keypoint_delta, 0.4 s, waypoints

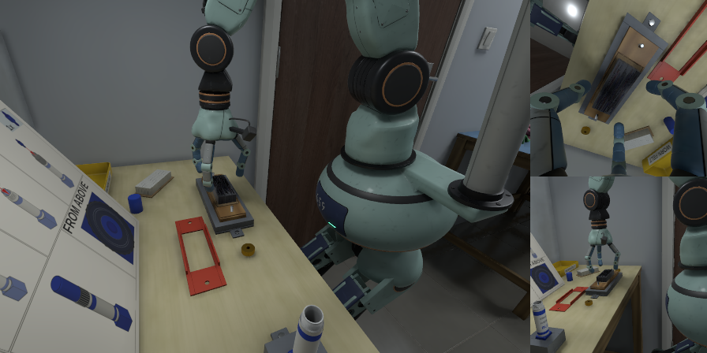R -91 259 507, 1 100 0, -91 0 -41, 88, tips 0 -52 147, 45 26 146, -45 26 146. Base. Camera 337, 3 45 89, 100 -7 0

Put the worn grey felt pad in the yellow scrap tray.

R500512500489499495512499505t500510500i496497500m504497500
